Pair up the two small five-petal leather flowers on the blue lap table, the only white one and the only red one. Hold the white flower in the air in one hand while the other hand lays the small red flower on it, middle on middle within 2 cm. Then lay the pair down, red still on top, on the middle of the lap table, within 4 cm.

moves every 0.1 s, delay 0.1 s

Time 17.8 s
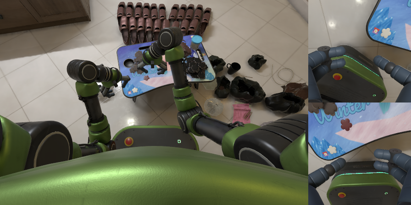C569 R498652350500600500600500504046t500468630i512532631m488532631e541645285 L455652324500600500583500556046t500532629i512469631m488469631e444654251

hold
hold
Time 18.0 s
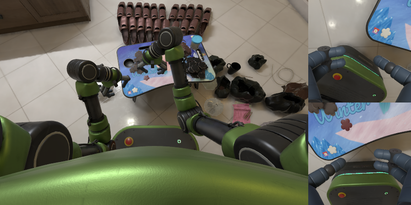C569 R498652350500600500600500504046t500468630i512532631m488532631e541645285 L455652324500600500583500556046t500532629i512469631m488469631e444654251

R496506504500502500500 L505505505500502500500
R492512509500505500500 L511512512500505500500
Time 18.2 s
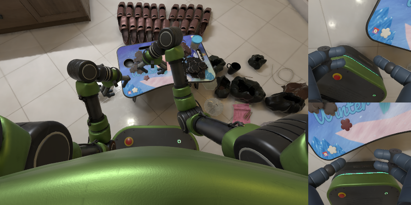C569 R498652351500600500600500503046t500468630i512532631m488532631e541645285 L455652325500600500583500555046t500532629i512469631m488469631e444654251

R488520514500507500500 L518519519500509500500
R486525517500509501500 L522525523501513500500
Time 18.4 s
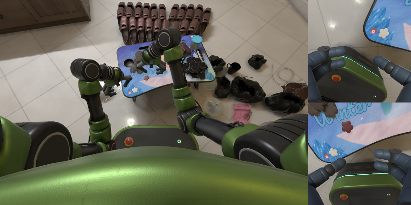C569 R495655353500600500600500499046t500468630i512532631m488532631e540645285 L458655328500600499586501551046t500532629i512469631m488469631e445654252

R484531519500511501500 L525530527501516500500
R483535521500514501500 L526535527501519500500
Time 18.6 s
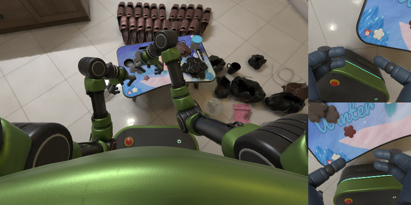C569 R493661356500600499600500493046t500468630i512532631m488532631e540645285 L462660332499600500590501543046t500532629i512469631m488469631e445654254

R485537518501515500500 L523537524500520499500
R488536515501515500500 L518535519500521499500
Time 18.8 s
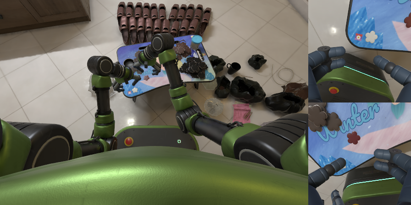C569 R490667360500600499599500484046t500468630i512532631m488532631e539645285 L467667337499600499595501532046t500532629i512469631m488469631e445653257

R492532509501514500500 L512531513501519499500
R496526505501512500500 L507525507501516500500
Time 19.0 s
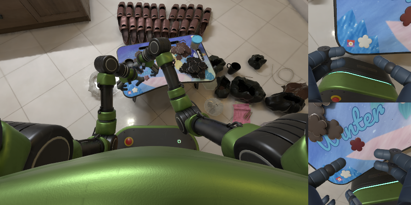C569 R488673362500600499597500475047t500468630i512532631m488532631e539645283 L469673340500600499598500520046t500532629i512469631m488469631e446653259

R498516502501508501500 L504516503501511500500
hold
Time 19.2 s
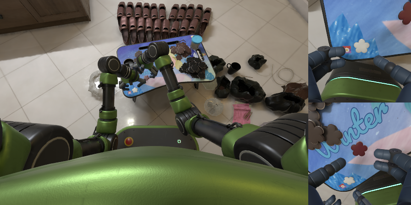C569 R488677362500600499595500470047t500468630i512532631m488532631e539646282 L470677340500600500599500512046t500532629i512469631m488469631e446653259

R500501500
hold
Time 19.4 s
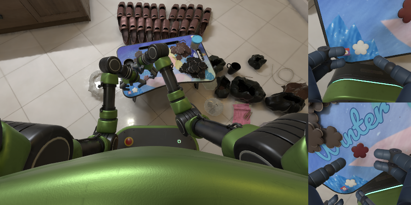C569 R488677363499600500595501469047t500468630i512532631m488532631e539646282 L470677340500600500599500510046t500532629i512469631m488469631e446653259

hold
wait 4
R501505499500499500500 L500505500500501500500
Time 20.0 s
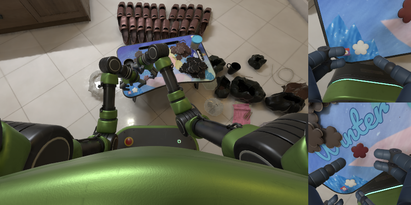C569 R488677362499600500595501469047t500468630i512532631m488532631e539646282 L470677340500600500599500510046t500532629i512469631m488469631e446653259

R501510499500497499500 L500511500500503500500
R501515499500496499500 L500516500500504500500
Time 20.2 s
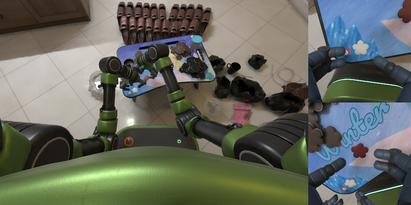C569 R488678362499600500595501469047t500468630i512532631m488532631e539646281 L470678340500600500600500510046t500532629i512469631m488469631e446653259

R500515499500496500500 L501516500
R500514499 L501514500500502500500
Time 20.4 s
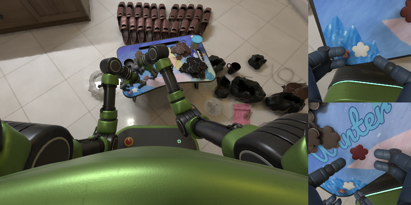C569 R488681362500600500596500472047t500468630i512532631m488532631e540646281 L470681341500600500600500507046t500532629i512469631m488469631e446653258

R501512499 L501512499
R501509500500499500500 L500509500500501500500
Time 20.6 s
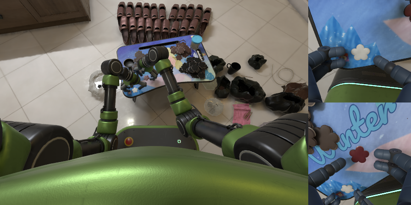C569 R488684362500600500596500473047t500468630i512532631m488532631e540646281 L470684341500600500600500506046t500532629i512469631m488469631e446653258

R500507500 L500507500
R500504500 L500504500
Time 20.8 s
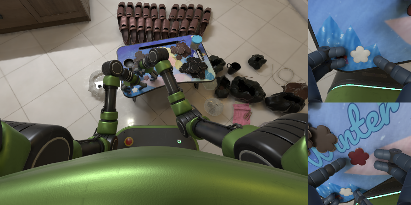C569 R488685362500600500597500474046t500468630i512532631m488532631e540646281 L470685341500600500600500506046t500532629i512469631m488469631e446653257

hold
Lt500501501
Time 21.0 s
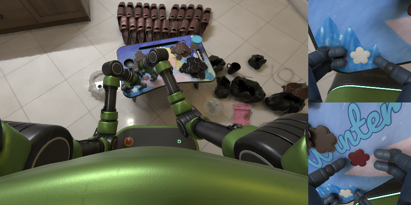C569 R488686362499600500597500474046t500469629i512532631m488532631e540646281 L471686341500600500600500505046t500532629i512469630m488469630e445653257

Rt500498501
hold
Rt500503501i500496500m500496500 Lt500497501i500504500m500504500
Rt500504501i500495500m500495500 Lt500496501i500505500m500505500
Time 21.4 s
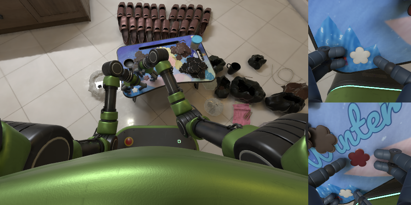C569 R488686362499600500597501474045t500469629i512531631m488531631e540647281 L471686341501600500600499505045t500532629i512469630m488469630e445653258

Ri500495500m500495500 L499502499
R501502499t500505500i500495500m500495500 L499502499t500496501i500505500m500505500
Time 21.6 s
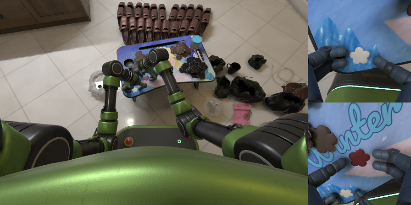C569 R488685363499600500597501474040t500471629i512528631m488527631e540647281 L471685341501600500600499505040t500530629i512473630m488473630e445653258

Rt500505500i500495500m500495500 Lt500496501i500505500m500505500
Rt500505500i500495500m500495500 Lt500496500i500505500m500505500
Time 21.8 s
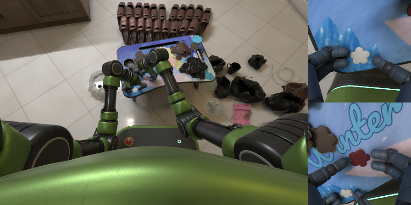C569 R488685363499600500597501474034t500473629i512525631m488525631e540647281 L471685341501600500600499505036t500528629i512475630m488475630e445653258

Rt500505500i500495500m500495500 L499502499t500496500i500505500m500505500
Rt500505500i500495500m500495500 Lt500496500i500505500m500505500
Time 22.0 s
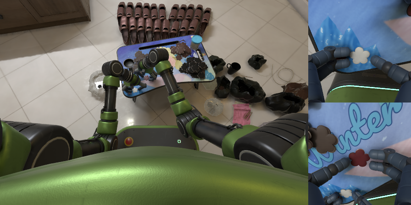C569 R488685362499600500597501474029t500476629i512522631m488522631e540647281 L471685341501600500600499506031t500526629i512478630m488478630e445653258

Ri500495500m500495500 Lt500496501i500505500m500505500
Rt500504501i500495500m500495500 Lt500496501i500505500m500505500
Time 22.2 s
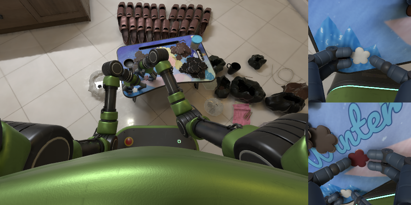C569 R488686362499600500597501474024t500478629i512519631m488519631e540647281 L471685341501600500600499506026t500524629i512481630m488481630e445653257

Rt500500501i500499499m500499499 Lt500496501i500505500m500505500
Rt500502499i500498498m500498498 Lt500496500i500505500m500505500
